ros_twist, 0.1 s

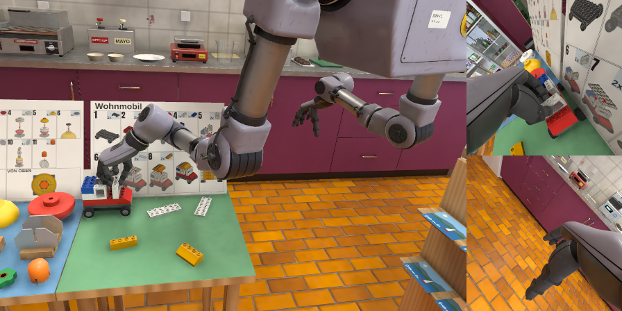R 492 -316 148, 0 0 -100, 100 0 0, 96, tips 15 -12 123, 26 105 124, 5 106 125, -16 106 122, -40 102 103. L 481 407 91, 1 5 -100, -40 -92 -5, 9, tips 16 -34 124, 21 -58 125, 5 -57 124, -12 -43 56, -28 -40 51. Base. Camera -393 584 597, 76 -49 -43, -52 -85 7

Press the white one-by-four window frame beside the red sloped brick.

right_twist: {linear: {x: 0.000, y: 0.000, z: 0.000}, angular: {x: 0.00, y: 0.00, z: 0.00}}
right_gripper: {position: 0.096}
right_thumb: {thumb_x: 0.000, thumb_y: 0.000, thumb_z: 0.000}
right_index: {index_x: 0.000, index_y: 0.000, index_z: 0.000}
right_middle: {middle_x: 0.000, middle_y: 0.000, middle_z: 0.000}
right_ring: {ring_x: 0.000, ring_y: 0.000, ring_z: 0.000}
right_little: {little_x: 0.000, little_y: 0.000, little_z: 0.000}
left_twist: {linear: {x: 0.011, y: 0.004, z: 0.022}, angular: {x: 0.01, y: -0.04, z: -0.02}}
left_gripper: {position: 0.000}
left_thumb: {thumb_x: -0.010, thumb_y: 0.107, thumb_z: 0.036}
left_index: {index_x: 0.005, index_y: -0.061, index_z: 0.020}
left_middle: {middle_x: 0.000, middle_y: -0.055, middle_z: 0.021}
left_ring: {ring_x: 0.000, ring_y: 0.000, ring_z: 0.000}
left_little: {little_x: 0.000, little_y: 0.000, little_z: 0.000}
cmd_vel: {linear: {x: 0.000, y: 0.000}, angular: {z: 0.00}}
